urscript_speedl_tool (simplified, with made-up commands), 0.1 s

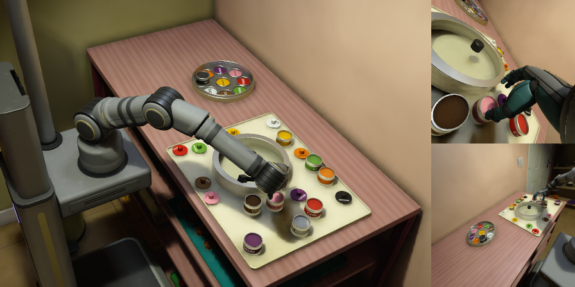R 224 1063 991, 6 99 16, 43 -17 89, 62, tips 12 2 105, 18 77 105, 3 76 105. Base. Camera 1141, 3 67 74, 100 -5 0

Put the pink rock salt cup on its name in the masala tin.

speedl(in_tool([-0.004, -0.001, 0.005, -0.03, -0.01, 0.01]), a=5)
rq_move(57)
set_thumb([0.000, 0.000, 0.000])
set_index([0.000, 0.000, 0.000])
set_middle([0.000, 0.000, 0.000])
set_base([0.000, 0.000, 0.00])
